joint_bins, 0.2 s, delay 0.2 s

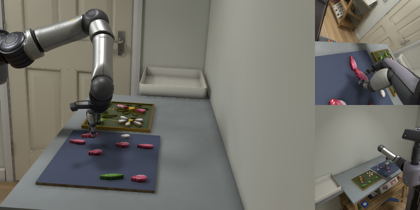R joints 130 48 -89 107 -117 89 -10, 67 -463 56, -1 -1 -100, 72 70 -1, 6, tips 13 25 104, 13 52 106, 6 37 54, -8 34 49. Torso joints 741. Base. Camera -894 -1115 520, 87 38 -30, 42 -91 5

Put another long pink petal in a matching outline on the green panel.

125 108 152 125 140 119 155 0 128 128 128 128 128 128 128 128 128 128 129 127 128 128 128 128
